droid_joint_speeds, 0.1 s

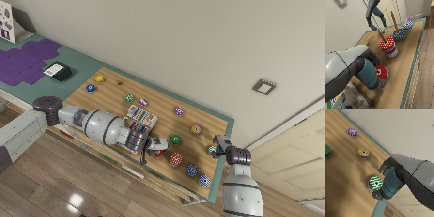R joints 50 57 -29 92 58 -60 7, 756 -457 64, 0 0 -100, 98 20 0, 73, tips 21 11 153, 30 105 155, 5 104 155. L joints 83 25 -86 112 38 -66 49, 584 -153 54, 0 0 -100, -74 67 0, 52, tips 22 -21 153, 30 -93 154, 6 -93 154. Torso joints 510. Base. Camera 280 -222 944, 55 16 -82, 42 -90 10

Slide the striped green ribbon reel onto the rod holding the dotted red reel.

[-0.05, -0.03, -0.01, -0.04, -0.03, 0.07, -0.01, 0.40, -0.001, 0.023, 0.000, 0.001, -0.020, 0.001, 0.000, -0.012, 0.000, 0.00, 0.00, 0.00, 0.00, 0.00, 0.00, 0.00, 0.69, -0.005, 0.035, 0.010, 0.002, -0.023, 0.008, 0.000, 0.000, 0.000, 0.000, 0.000, 0.000, 0.00]
